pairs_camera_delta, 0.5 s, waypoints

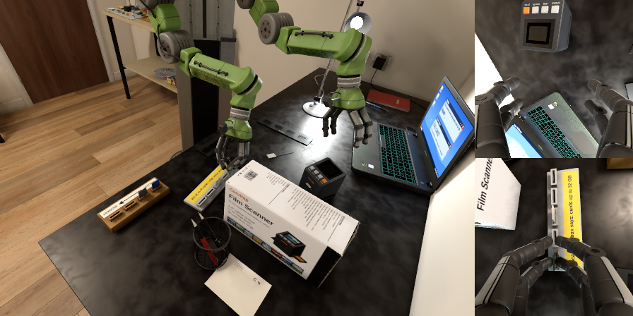R -24 23 755, -19 95 26, -86 -29 42, 1, tips 18 -8 147, 18 9 147, -18 9 147, -18 -8 147. L 331 -66 737, 11 90 42, -44 -33 83, 100, tips 18 58 146, 18 -58 147, -18 -58 147, -18 58 147. Base. Camera 1303, 8 -75 -66

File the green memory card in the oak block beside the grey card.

R: position x=-22 y=-29 z=-49 rotation rx=+0.5 ry=+0.2 rz=+1.1 grip=-1 thumb thumb_x=+0 thumb_y=+4 thumb_z=-2 index index_x=+0 index_y=-6 index_z=-3 middle middle_x=+0 middle_y=-6 middle_z=-2 ring ring_x=+0 ring_y=+6 ring_z=-2 | L: position x=+0 y=+0 z=+0 grip=+1 thumb thumb_x=+0 thumb_y=+0 thumb_z=+0 index index_x=+0 index_y=+0 index_z=+0 middle middle_x=+0 middle_y=-1 middle_z=+0 ring ring_x=+0 ring_y=+0 ring_z=+0 | base forward=+0 left=+0 turn_left=+0.0
